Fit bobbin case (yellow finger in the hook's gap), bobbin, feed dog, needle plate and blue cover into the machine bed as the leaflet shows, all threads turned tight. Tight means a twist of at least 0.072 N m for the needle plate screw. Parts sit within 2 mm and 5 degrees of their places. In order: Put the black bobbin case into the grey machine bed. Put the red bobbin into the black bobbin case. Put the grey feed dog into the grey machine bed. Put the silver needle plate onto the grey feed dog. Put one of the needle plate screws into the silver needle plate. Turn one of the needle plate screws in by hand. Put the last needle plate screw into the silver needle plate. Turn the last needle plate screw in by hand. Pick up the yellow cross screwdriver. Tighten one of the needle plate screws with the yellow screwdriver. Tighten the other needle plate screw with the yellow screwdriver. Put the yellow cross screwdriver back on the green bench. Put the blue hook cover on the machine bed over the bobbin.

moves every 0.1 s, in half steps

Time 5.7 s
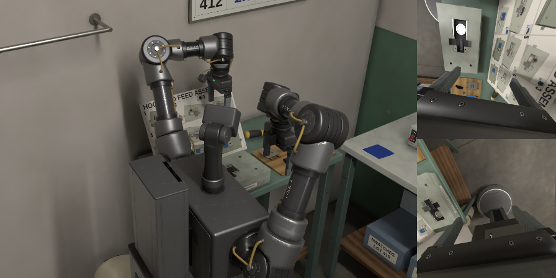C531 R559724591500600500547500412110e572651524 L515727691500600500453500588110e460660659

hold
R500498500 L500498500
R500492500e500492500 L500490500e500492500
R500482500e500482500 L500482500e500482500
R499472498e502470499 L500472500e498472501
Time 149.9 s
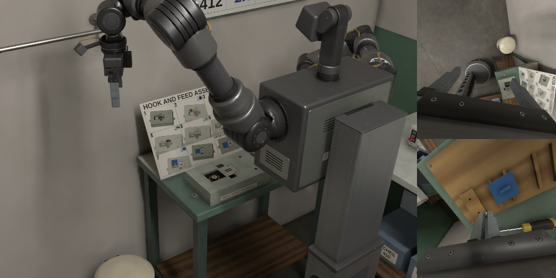C531 R601775735499600500407500463008e648669718 L443656569500600500491500600110e487587521

R419488427501442498500e442502505
R417492423500440497500e432504503
R414494421498438499500e421496500
R413492423499440502500
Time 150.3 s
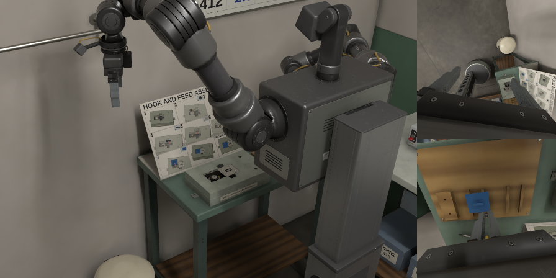C531 R584773720500600500430501428008e634668719 L443656569500600500491500600110e487586521

R414492421499438502500
R414492421500438500500
R414494421500438500500
R414494424500438500500
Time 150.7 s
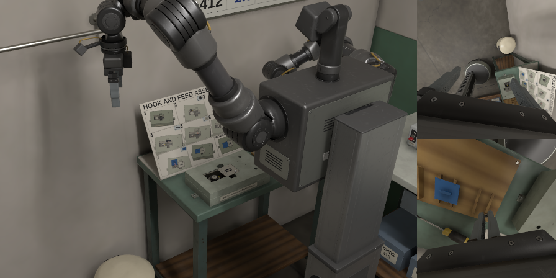C531 R567771704500600500468500405008e615667717 L443656569500600500491500600110e487587521

R414494421500438500500
R415492422500440500500e398488464
R414492421500438500500
R414492424500438500500
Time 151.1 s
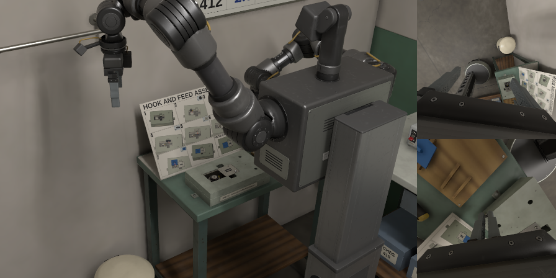C531 R551770690500600501505501400008e594666709 L443656569500600500491500600110e487586521

R413492423499438502500
R418492426500442500500
R426496432500446500500
R438500443500456500500
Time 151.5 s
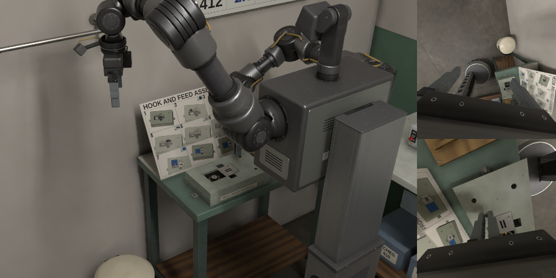C531 R532769673500600500550500414008e576665698 L443656569500600500491500600110e487586521

R455506460499468502500
R473512476499480502500
R490516490
R497516498
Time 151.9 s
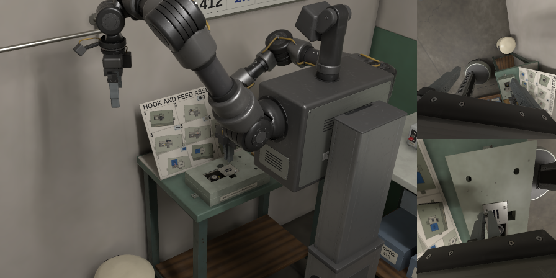C531 R526770667500600500564500423008e570666692 L443656569500600500491500600110e487587521

R502512501500500500500
hold
R500502500
hold
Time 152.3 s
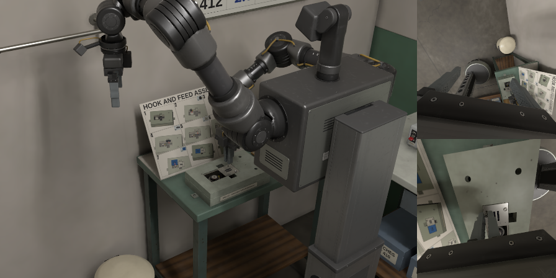C531 R526772667500600500564500423008e570668692 L443656569500600500491500600110e487587521

hold
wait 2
R501504498
R501508498
R501510498
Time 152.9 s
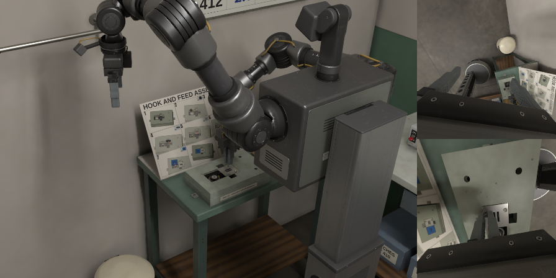C531 R526774667500600500564500423008e569668692 L443656569500600500491500600110e487587521

R502510501
R502510501
R500508500
R500508500
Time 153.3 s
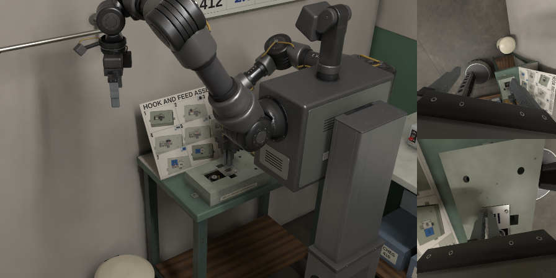C531 R526775667500600500564500423008e569670691 L443656569500600500491500600110e487587521

R500506500
R500506500
hold
hold
R500502500500542500500
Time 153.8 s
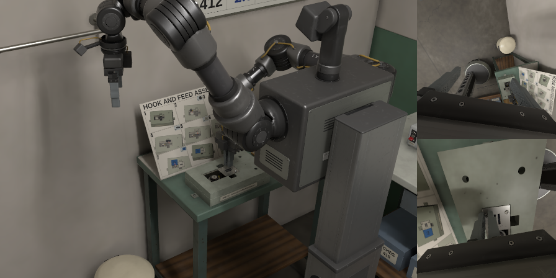C531 R526776667500600500564500423008e569671691 L443656569500600500491500600110e487587521

R500502500500584500500
R500502500500608500500e510526507
R501504498500612500500
R501504498500612500500
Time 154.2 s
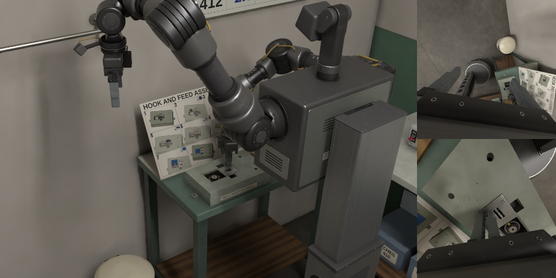C531 R526776667500600500514500401008e571675693 L443656569500600500491500600110e487586521

R501504498500610500500
R501504498499610502500
R500504497499610502500
R500504497500610500500e507524500
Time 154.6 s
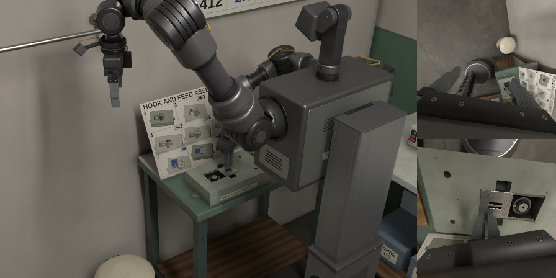C531 R526776667500600501441500420008e574681694 L443656569500600500491500600110e487587521

R500504497498610499500e500508497
R500504497497610500500e500502500
R498504499499608502500e502500501
R498504499500610500500e498502499
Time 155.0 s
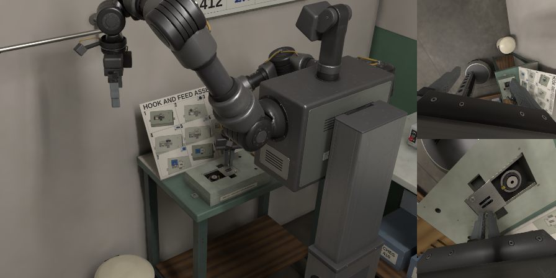C531 R526776667500600500400500493007e574682694 L443656569500600500491500600110e486586521

R498504499500610500500e497500498
R498504499499610502500
R498504499499610502500e500502500
R498504499499612502500
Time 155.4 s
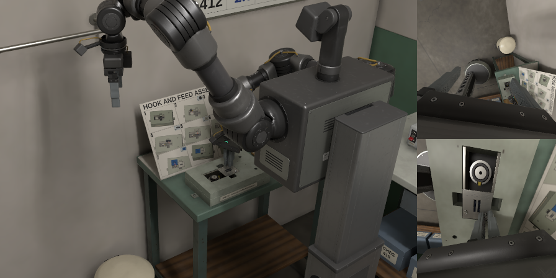C531 R526776667500600501423500564007e574683694 L443656569500600500491500600110e487587521

R498504499500610500500e497496498
R497504500499610502500
R497504500499610502500e498498499
R497504500499610502500
